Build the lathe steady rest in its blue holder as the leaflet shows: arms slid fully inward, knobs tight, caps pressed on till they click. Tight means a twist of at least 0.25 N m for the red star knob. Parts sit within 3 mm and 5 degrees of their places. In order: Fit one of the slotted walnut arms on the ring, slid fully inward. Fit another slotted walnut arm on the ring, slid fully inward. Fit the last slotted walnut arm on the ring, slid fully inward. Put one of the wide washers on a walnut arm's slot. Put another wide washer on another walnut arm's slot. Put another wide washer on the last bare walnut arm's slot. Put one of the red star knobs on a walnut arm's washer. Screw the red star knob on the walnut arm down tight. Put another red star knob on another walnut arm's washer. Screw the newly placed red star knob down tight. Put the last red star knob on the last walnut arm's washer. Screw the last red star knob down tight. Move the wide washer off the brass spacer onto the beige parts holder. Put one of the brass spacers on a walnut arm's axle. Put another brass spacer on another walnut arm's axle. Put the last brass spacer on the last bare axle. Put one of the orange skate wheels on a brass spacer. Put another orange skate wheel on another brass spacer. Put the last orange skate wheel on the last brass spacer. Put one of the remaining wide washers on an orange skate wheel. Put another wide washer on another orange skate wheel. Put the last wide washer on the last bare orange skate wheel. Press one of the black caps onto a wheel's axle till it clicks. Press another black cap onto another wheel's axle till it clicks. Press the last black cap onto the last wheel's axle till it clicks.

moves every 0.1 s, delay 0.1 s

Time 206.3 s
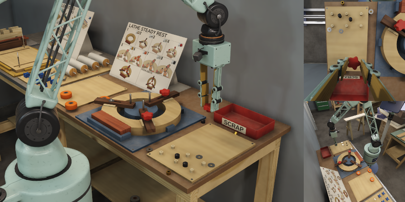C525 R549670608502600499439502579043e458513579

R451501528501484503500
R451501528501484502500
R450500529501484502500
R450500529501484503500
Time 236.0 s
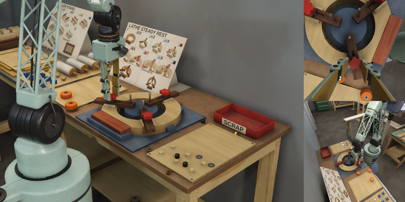C525 R456685661500600500429500430043e422507597

R500500501500541500500
R500500501500540500500
R500500501500540500500
R500500501501541500500
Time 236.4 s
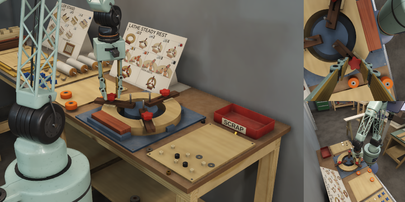C525 R456685660500600500401500485043e422507597

R500500501501541500500
R500500501500541500500
R500500501500540500500
R500500501500540500500
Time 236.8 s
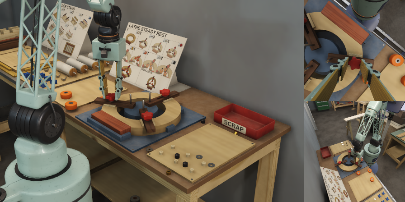C525 R456685660500600500408500539043e422507596

R500500501500540499500
R501500501500540499500
R501500501500540499500
R501500501500539500500
